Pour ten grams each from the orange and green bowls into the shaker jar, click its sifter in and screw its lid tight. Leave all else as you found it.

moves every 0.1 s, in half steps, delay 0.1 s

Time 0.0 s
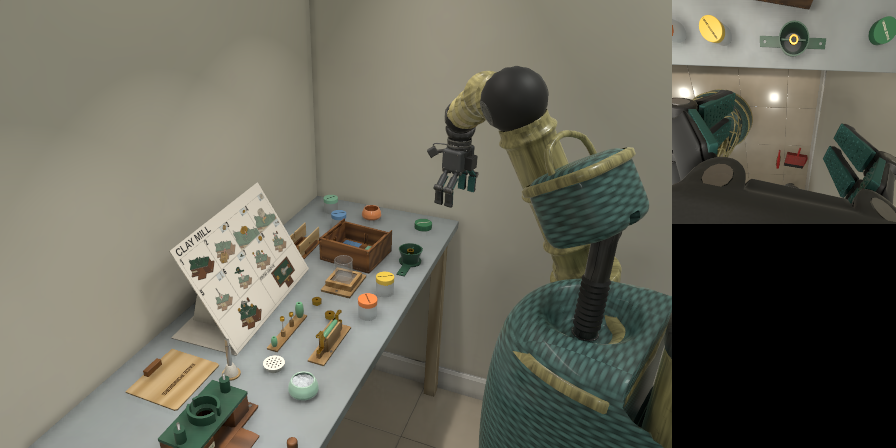C528 R578678625500600500564500577112e577577512

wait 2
R493502505500502503500
R484506510503504505500
R473512516504506508500
R462514523504508514500
R453516531504510517500e518494531
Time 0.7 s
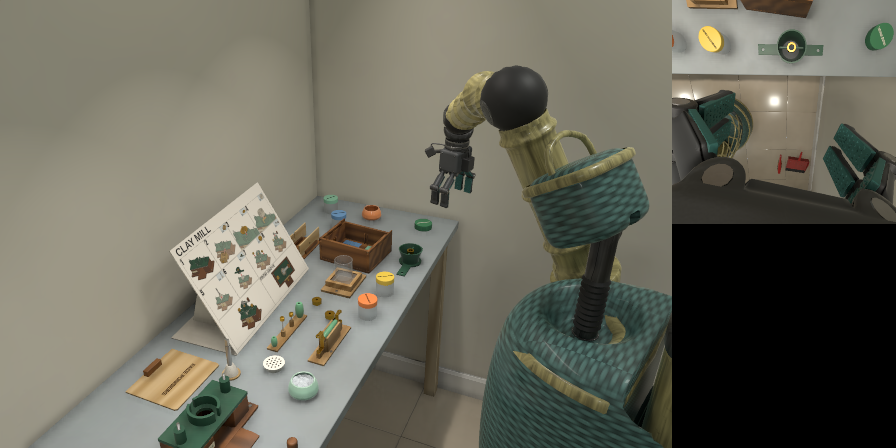C528 R574679627496600501566502575112e577577514

R442520538506514521500e523494538
R431520541507518526500e525496542
R423520545507522529500e527498546
R416518550506526534500e530498551
R410514555503530537500e535498558
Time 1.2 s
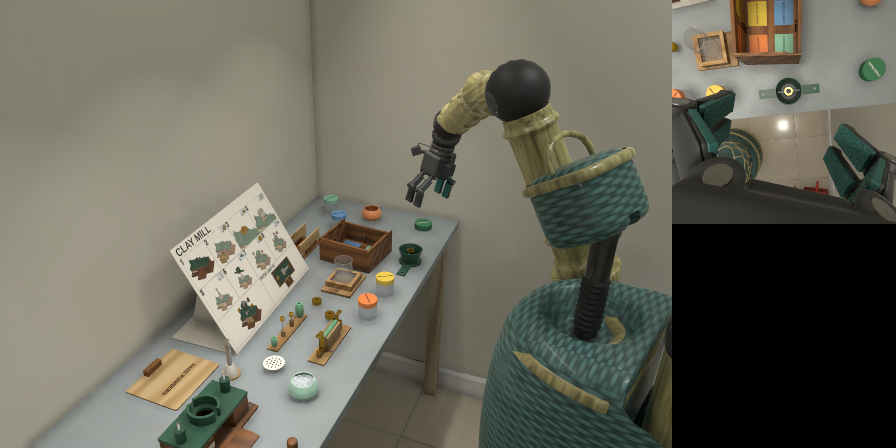C528 R558684637477597508575512565112e582576524

R407510558501534540500e539500562
R406504559499538541500e542502565
R406500559497542544500e545504567
R409494562494546547500e550506571
R417488564488550548500e553510574
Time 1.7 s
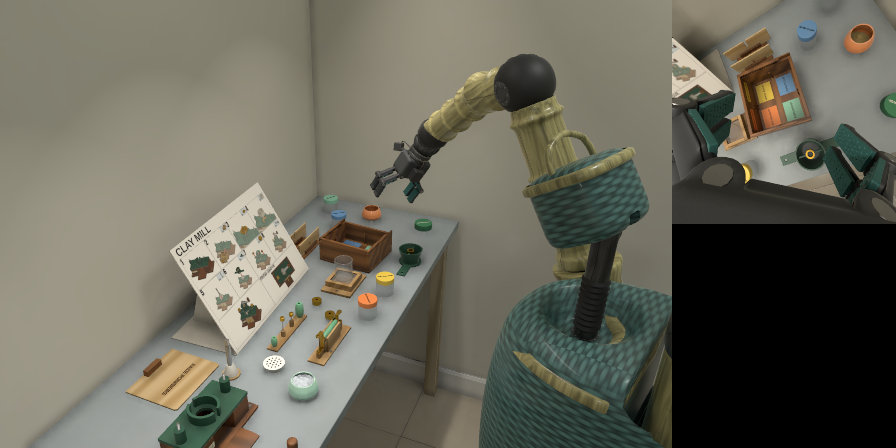C528 R533687652450584519583540538112e590577541

R423482566484554550500e557514575
R432480565479556550500e559516576
R443480564476556550500e560520577
R456480565472558549500e562524576
R467482564466558547500e563528574
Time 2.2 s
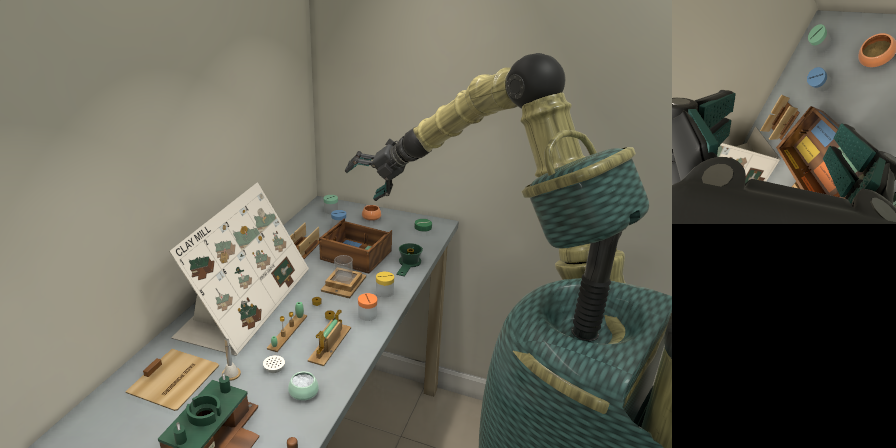C528 R514683670432563537565576489112e602582560

R475484560463556544500e564530573
R486486557460556545500e566532571
R496490551458554543500e564534567
R503494547456552539500e561536562
R506498542453548537500e549538554
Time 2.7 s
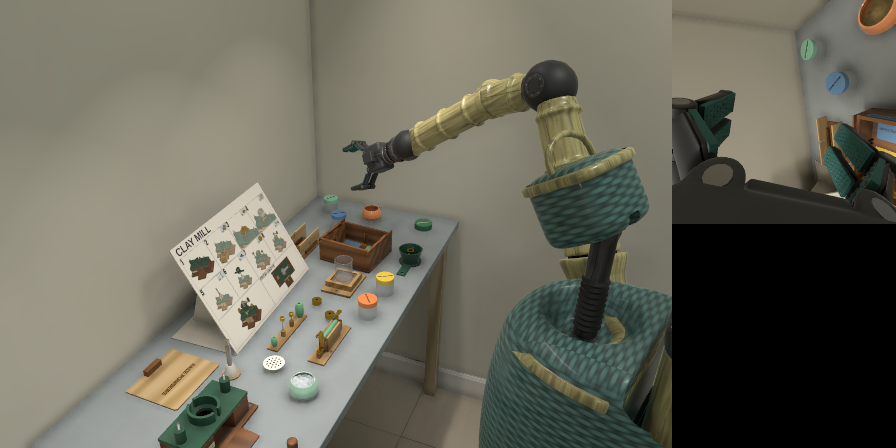C528 R508680685433552553513578439112e616589578

R509502533455544535500e538532542
R509502526454542532500e535530540
R513504522456538528500
R513508516459532523500
R509508511464528522500
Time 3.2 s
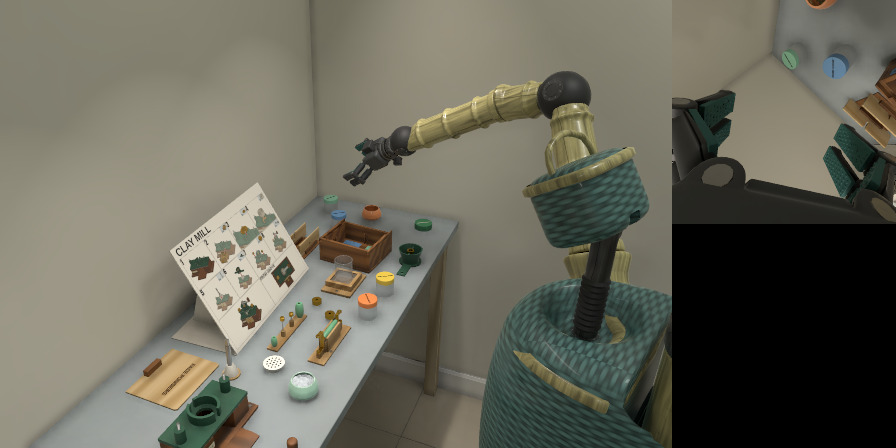C528 R511681694439556556463543417112e629599590

R509506505465524520500
R509504502470520517500
R509504502476518513500
R504502498480514512500
R503500497484510507500
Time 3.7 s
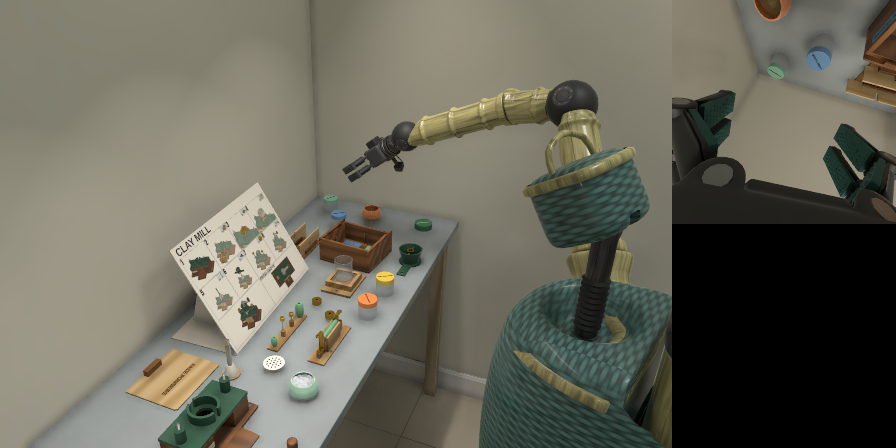C528 R513683696441562551440509420112e636605597

R503500500490504505500
R500500500496502502500
hold
R500496497
hold
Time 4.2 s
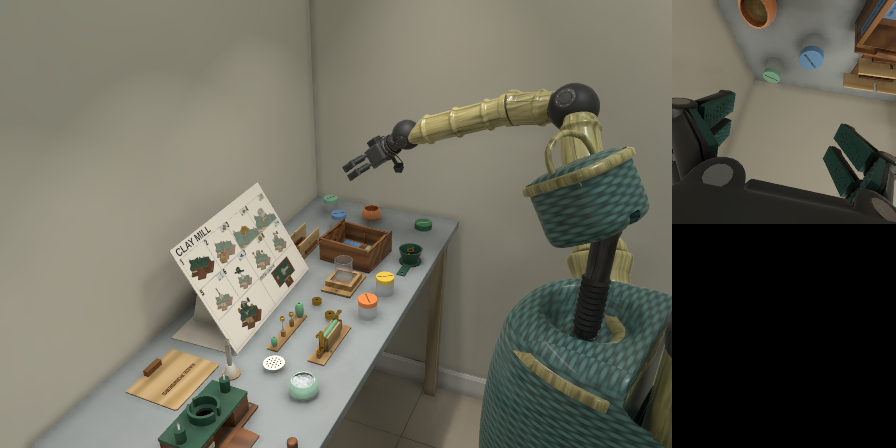C528 R513684696441564549436500423112e638607599

hold
R502488507500498500500
R507476516500494500491
R517478530500488500500
R524488543500484500483
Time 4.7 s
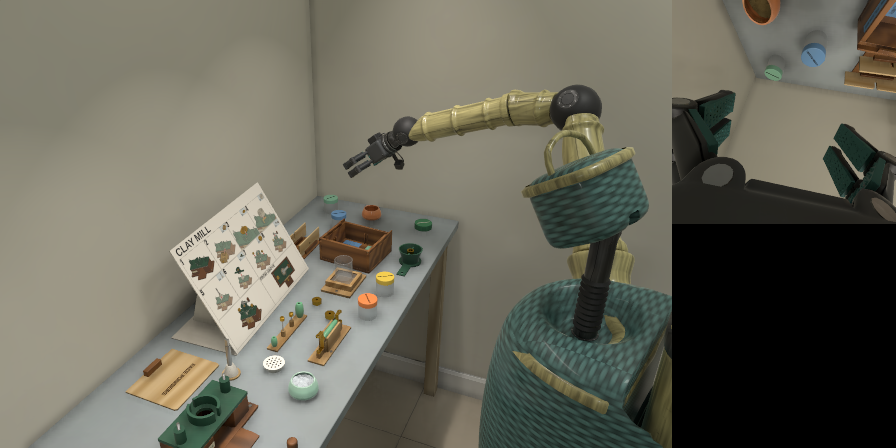C528 R514681697440564548438500422112e641610601

R527500554500482500500e549586554
R529506556500480500493e538588551
R527522554500480503500e528590547
R529540553500482503497e521588544
R522566542500486500500
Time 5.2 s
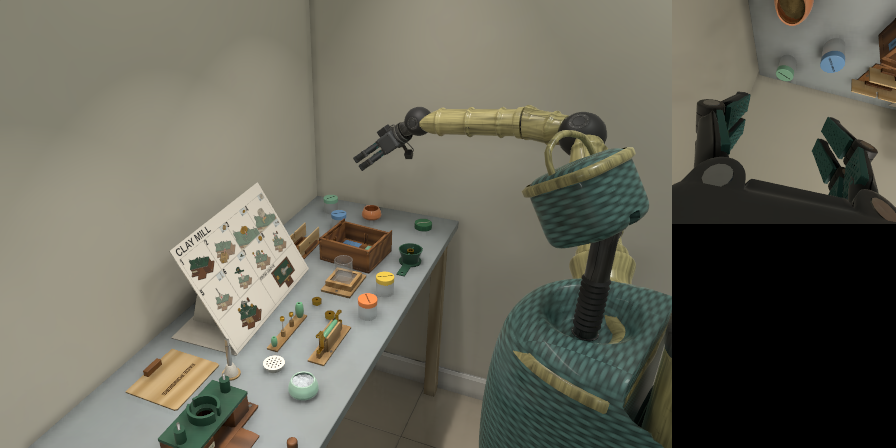C528 R521682711433565537452500412088e653632614

R513582524500492500500
R504592508502496501500
R500596500
R497594497
R500584500e497528510
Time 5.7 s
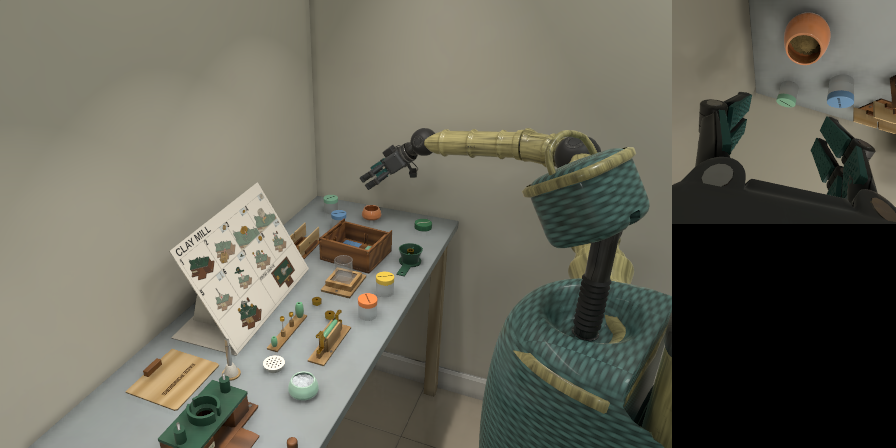C528 R525704717430564532458500409085e655648621

R501564498
R500540497
R498518496
hold
hold
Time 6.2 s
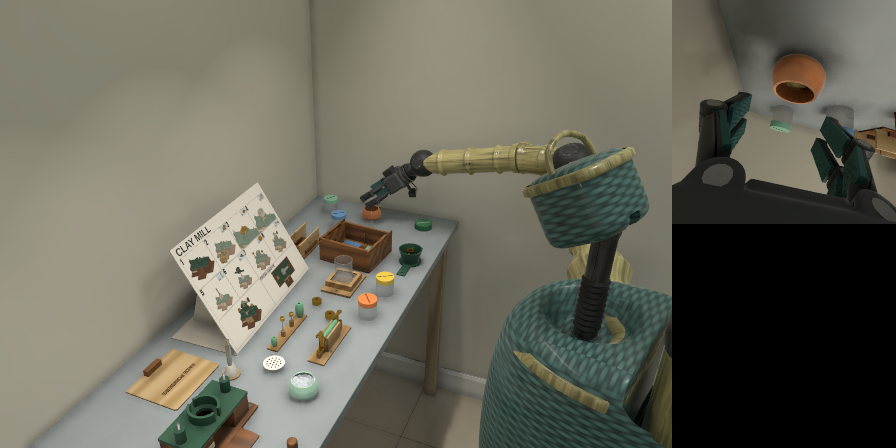C528 R525719717430564532458500409085e654654623

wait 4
R500498497
hold
hold
R498496499
hold
R498506499
R498524499
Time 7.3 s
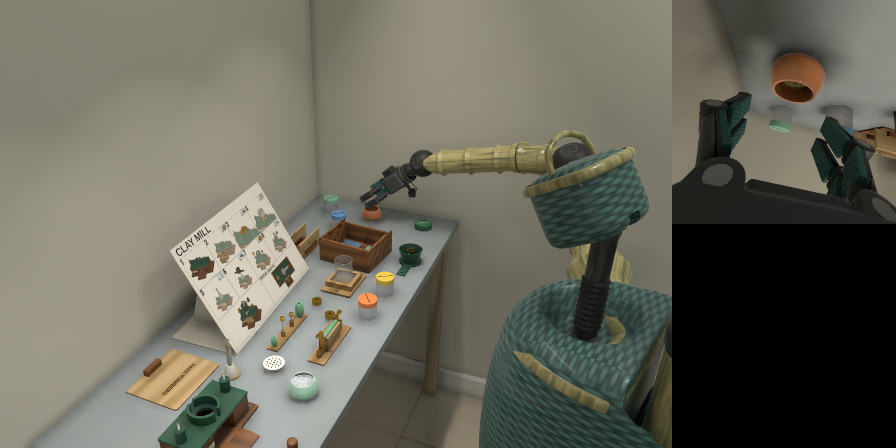C528 R524719717430564532458500409085e654654623

R497540500
R497552500
R498546499
R500532497
R500516497
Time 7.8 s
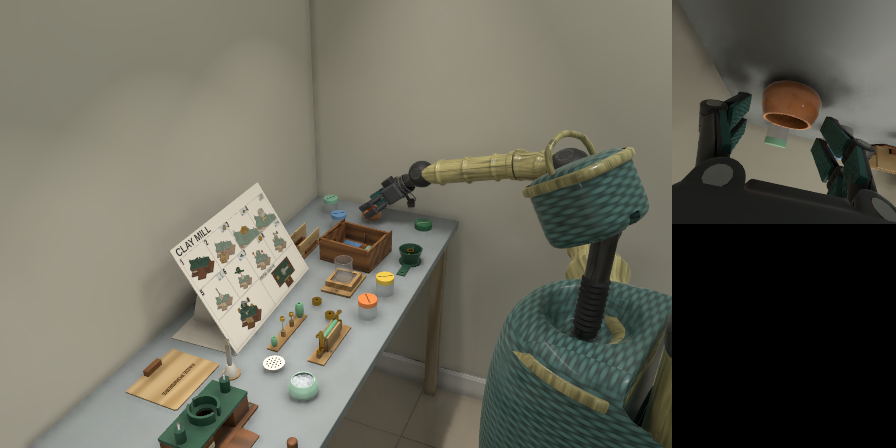C528 R524729717430564532458500409085e653658625

hold
hold
R500498500500500500465
hold
hold
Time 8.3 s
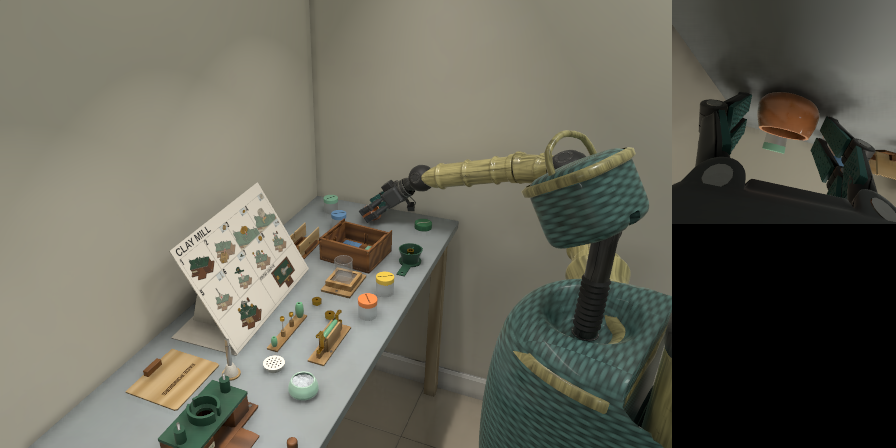C528 R524732717430564532458500409082e653660625

hold
hold
hold
hold
R500486497
